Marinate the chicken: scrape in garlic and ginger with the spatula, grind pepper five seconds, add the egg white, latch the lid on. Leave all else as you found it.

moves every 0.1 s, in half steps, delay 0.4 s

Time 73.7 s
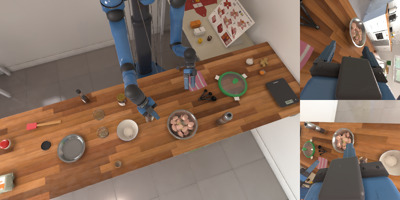C568 R507731319556575464425526439000e459735402 L565763381504556417438436454086e549781490

R534468512488482497500 L544504468501504483500
R551456517484474496500 L560506454500506474500
R565442521480466496500 L577508441499508465500
R575432523476460494500 L586508434499508461500
R578428526475456492500 L589506431499508461500
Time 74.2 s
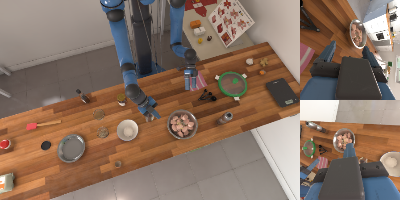C568 R508729319558573464428526436000e460735402 L567763379505555417435438455086e550781488

R575428529475456492500 L590506429499508461500
R564436524478464495500 L590508429500508459500
R552448520483470495500 L589506433500508459500
R537464515487480495500 L579504440500508463500
R522478509493488497500 L567504448500506470500
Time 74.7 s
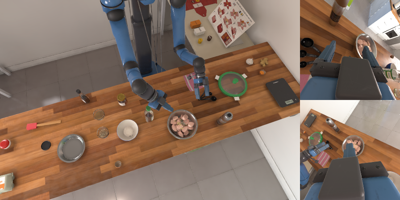C568 R527713325572564473455513412000e466727399 L588766362516552416416462460086e556776477

R509490504 L547502465498504478500
L526500480499502487500
R497498501500500500500 L510500491499502493500
hold
hold
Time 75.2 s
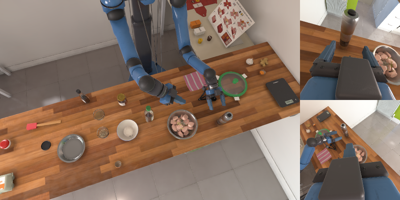C568 R540701330580557483479501402000e471717398 L611768344527545415406494467086e565767464

hold
hold
hold
R499500502 L500500500
hold
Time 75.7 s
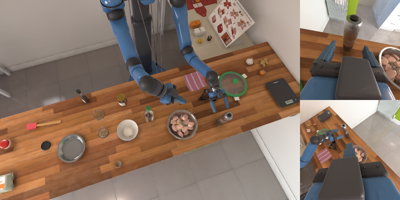C568 R540700330580557484480500402000e471717398 L614768342528542414405500469086e567765462

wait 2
L505504489
L508510475
L512516460
L516520450
L517522449
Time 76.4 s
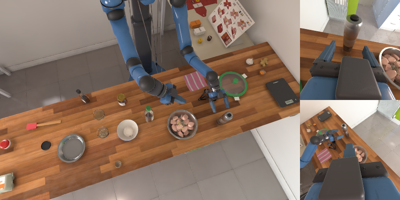C568 R540700330580557484480500402000e471717398 L615768341528542414405500469086e567765462

L516522452
L511516463
L506510476500500500460
L503506488500500500460
L502500496500500500460
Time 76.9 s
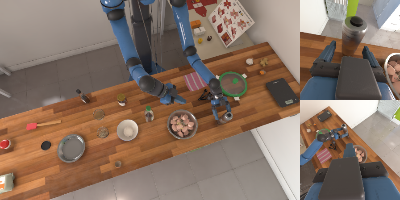C568 R540700330580557483480500402000e471717398 L619774329528542414405500469086e570757454

L500500500500500500460
L500500500500500500460
L500502500500500500490
L500502500500500500490
L500502500500500500490
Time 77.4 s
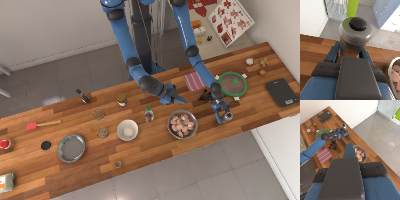C568 R540700330580557483480500402000e471717398 L620776324528542414405500469056e572750448

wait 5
L500490500
L498476499
L494452498
L487438501500502500500
L460436507500510500500
L433440511498516499500
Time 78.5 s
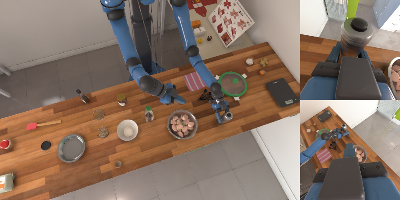C568 R540700330580557484480500402000e471717398 L620775324528542414405500469055e572750448

L412452509498516499500
R500500500 L399460503500514500500
R504506500 L392472500500514500500
R512512498 L388478499500512500500
R526524496 L387484496500510500500
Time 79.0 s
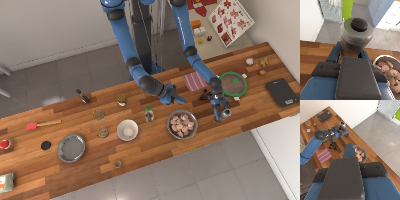C568 R540700330580557484480500402000e471717398 L610760325521542412403500477055e569753449

R540536493 L389486495498510499500
R546548493 L391490496500508500500
R544554494 L395492493500508500500
R526554496 L404490492
R507548499 L420494495499504502500
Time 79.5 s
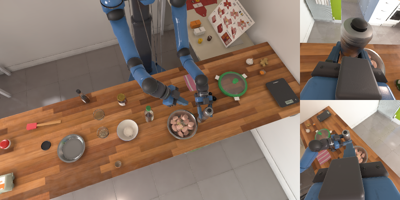C568 R544705329580557484480501402000e473717399 L579754325511543410401500488055e558758450

R499536502 L442494498499504502500
R499522502 L466496499500504500500
R501508503 L487496501
R501502503
hold
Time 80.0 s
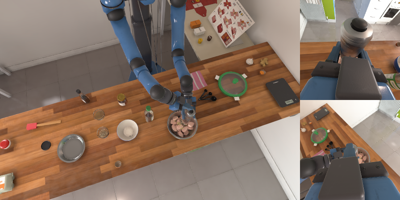C568 R552719327580557484480501402000e476722401 L553753323506543410400500493055e547758450

L499498502
hold
hold
hold
R497496501 L499496502
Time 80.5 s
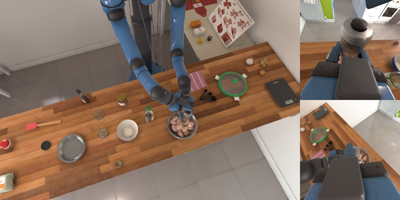C568 R552721327580557484480500402000e476724402 L551752322505543410400500495055e545758449

hold
R499498502
hold
hold
R500508500
R502520501
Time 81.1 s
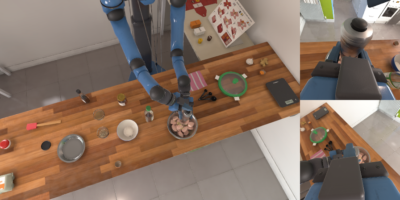C568 R552721327580557484480500402000e476724402 L550752322505543410400500495055e545758449

R502524501
R500524500498500499500
R500520500
R500516500
R499510502
R499508502
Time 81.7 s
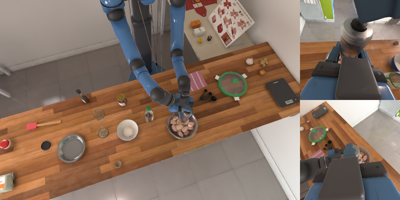C568 R552725327580557483480500402000e476726403 L550752322505543410400500495055e545758449

hold
hold
R499508502501500503500
hold
hold
